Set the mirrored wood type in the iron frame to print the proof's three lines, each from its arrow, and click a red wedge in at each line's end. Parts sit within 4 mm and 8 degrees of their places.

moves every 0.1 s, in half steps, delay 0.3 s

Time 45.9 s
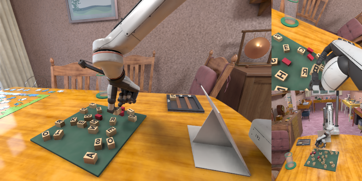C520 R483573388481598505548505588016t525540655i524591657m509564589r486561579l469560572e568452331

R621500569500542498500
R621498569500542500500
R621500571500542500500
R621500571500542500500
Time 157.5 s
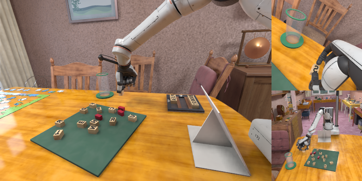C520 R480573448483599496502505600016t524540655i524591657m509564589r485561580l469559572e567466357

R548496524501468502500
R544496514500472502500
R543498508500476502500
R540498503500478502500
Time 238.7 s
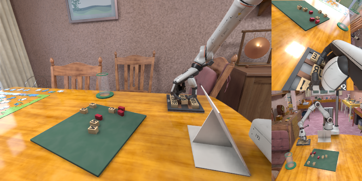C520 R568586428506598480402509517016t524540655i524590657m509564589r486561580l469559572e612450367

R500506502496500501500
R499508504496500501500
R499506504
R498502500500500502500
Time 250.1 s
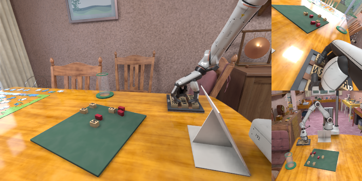C520 R567587424497598480402501519022t524536655i524596657m509562596r486559585l470556576e614449366

R410466526500544498500r500500503l500501504
R388476529502550499500m500500502l501500503
R377484525504550501500r500499502
R372490513504544501500r500499502
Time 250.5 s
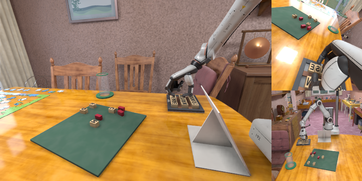C520 R554578428493598481409502541021t524537655i524596657m509562604r486559590l469555582e610445359

R373492499504536499500
R375494483504524499500r500499502
R378494467506516501500
R385496457
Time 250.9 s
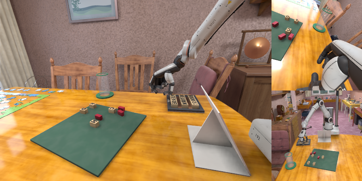C520 R527576431489598484427503568021t524537655i524596657m509562605r486558592l470555584e600445355

R391498448504502501500
R400500444
R409500442
R422502445
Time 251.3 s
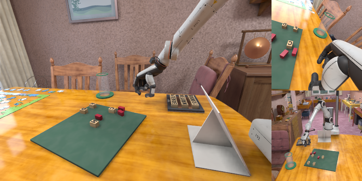C520 R503576423488598486432502573021t524537655i524596657m509562605r486558594l470555584e589447352

R430506449502498500500
R439516455
R450530460
R466538469
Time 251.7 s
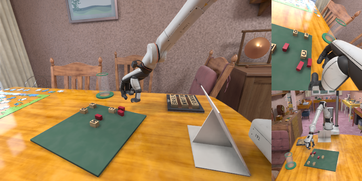C520 R483578411489599488431501572021t524537655i524596657m509562605r486558594l470555584e581450348

R480540481
R492532492
R499520496
R502508499
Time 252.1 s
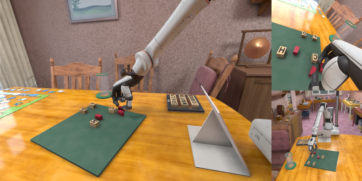C520 R476586405489599488431501572021t524537655i524596657m509562605r486558594l470555584e574454348

hold
hold
hold
hold
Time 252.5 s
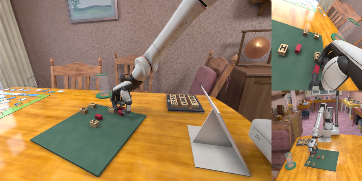C520 R476588405489599488431501573021t524537655i524596657m509562605r486558594l470555584e573456349

hold
hold
hold
R504500501500498500500
R504502501500498502500
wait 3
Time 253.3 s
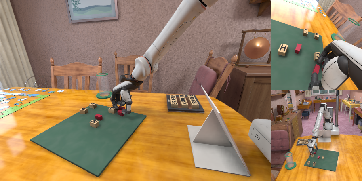C520 R477589405489599488431501572021t524537655i524596657m509562605r486558594l470555584e573456349

R502498499500502500500t500505500i501495500
hold
Ri501494500
Ri500495500
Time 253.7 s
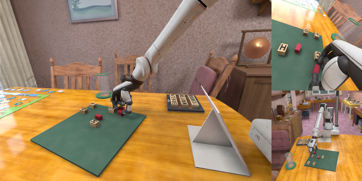C520 R477589405488598488431501572020t524537655i524596657m509562605r486558594l470555584e573456349

Rt500499499i500497499
Rt500506497i501492496m500500497r500500497l500501498
R502488500t501513494i502488493m500500495r500500496l501500496
R502474500t502515494i503486493r500500496l501501496
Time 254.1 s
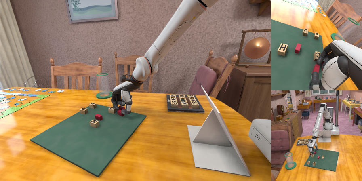C520 R477589405488598488431501573014t524541655i524591657m509562605r486558594l470555584e573456349

R504456501t502517493i503484493m500500495r500500496l501501496
R510448500m500500496r500500496l501501496
R527446508m500500496r499501496
R546454515m500500496r499501496l500501497
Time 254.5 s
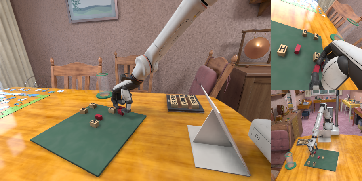C520 R477584405488598488431501573015t524540655i525590656m509562599r486558589l470556580e575453348

R566466524499500498500i502485493m500500496r500501496l500501497
R580480527m500500496r500501496l500501497
R592492530497498497500m500501496r500501497l500501497
R600496529
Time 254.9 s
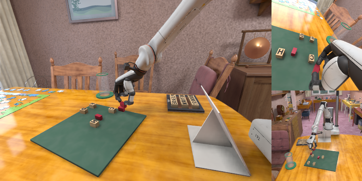C520 R484575408488599488432501573015t524540655i525590657m509562594r486558584l470557576e583447345

R609498527497496497500i503486494m500502498r499502498l500501499
R616500521495492497500
R624500515495486497500
R629500510497480497500t501515494r500501499
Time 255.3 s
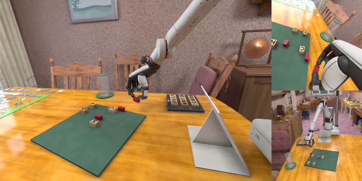C520 R507573415489598486431503572015t524540655i525590657m509563590r486559580l469559573e593443346

R631500504497472495500
R632502498495462495500
R627506491495454495500
R622512487495448495500
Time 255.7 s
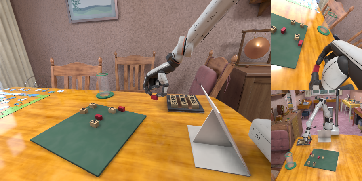C520 R530573417492598483423505564015t524540655i526590657m509564589r486561580l469559572e605440345

R604522487495452495500
R578536490495462495500
R547546491497474495500
R524546495497486495500
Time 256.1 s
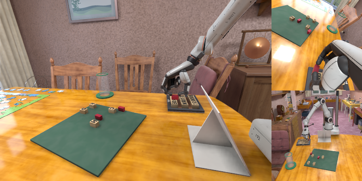C520 R557574416500598481406507534015t524540655i526590657m509564589r486561579l469559572e612440350

R511536498
R504524499t502514495i501487494
R500510498
hold
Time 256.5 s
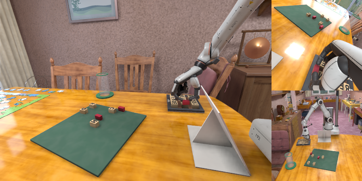C520 R566584415505598479402509519015t524540655i526590657m509564589r486561579l469559572e612444358

hold
hold
R500500498
hold
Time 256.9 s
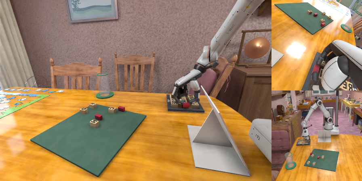C520 R566585415506598479402510519016t525540655i525590657m509564589r486561579l469559572e612445359

R499502498
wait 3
R502498500502498500500
R501498504
R500498508502498499500
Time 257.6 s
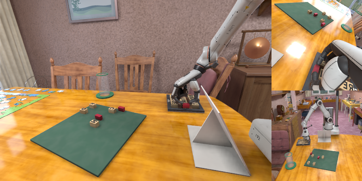C520 R566586415506598479402510519016t525540655i525590657m509564589r486561579l469559572e612445359

R500500510
R501502506500498498500
R501506502500498500500
R500506500
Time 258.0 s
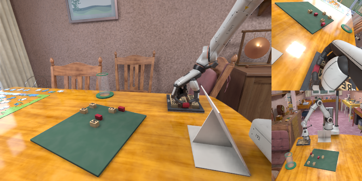C520 R566586417507598481402510518016t525540655i525590657m509564589r486561579l469559572e611445360

R498504500
R497504497501500502500
R499506498503500507500
R505506497502500509500
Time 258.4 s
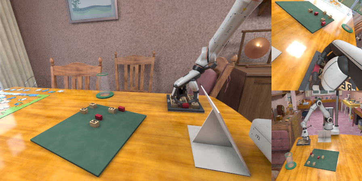C520 R566587417507598481402510517016t525540655i525590657m509564589r486561579l469559572e611446361

R507508497502500511500
R505510497502500511500
hold
hold
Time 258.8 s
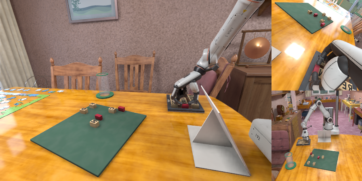C520 R566589417501598482402504517016t525540655i525590657m509564589r486561579l469559572e612447362

R500502498
hold
R500498498
hold
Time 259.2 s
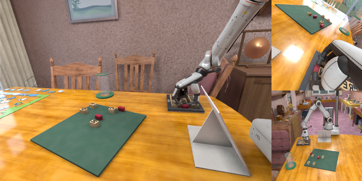C520 R566589417498598482401501517016t525540655i525590657m509564589r486561579l469559572e613448363

hold
hold
R500500498t500512495i502489495
R500502498t500505498i501495498
